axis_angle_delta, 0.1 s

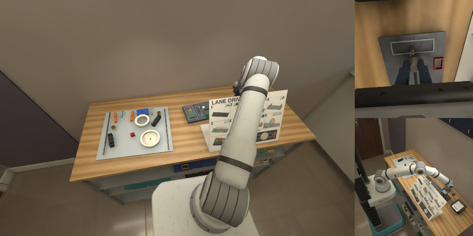R 645 -367 55, 0 0 -100, -99 -11 0, 17. Base. Head -9 52. Camera -1 138 763, 61 -9 -78, -15 -99 0

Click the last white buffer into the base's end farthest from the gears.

position: 0.0 0.0 -0.5; rotation: -0.98 0.21 -0.06 0.2; gripper: 0.8
base: 0.0 0.0 0.0
head: -0.2 -0.1
